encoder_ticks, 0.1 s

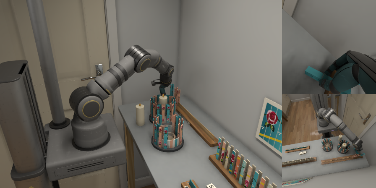R joints -14 55 28 72 -9 36 -48, 509 326 44, 5 -21 -98, 19 96 -20, 3, tips 13 28 104, 15 49 106, 5 38 53. Torso joints 586. Base. Camera 37 -752 634, 27 86 -43, 95 -31 -2
1892,2677,2370,2865,1940,2461,1505,3,13,28,104,15,49,106,5,38,53,586,0,0,2048

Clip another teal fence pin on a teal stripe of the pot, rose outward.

1792,2575,2259,2979,1887,2364,1656,0,14,42,99,16,34,100,5,38,53,586,0,0,2048
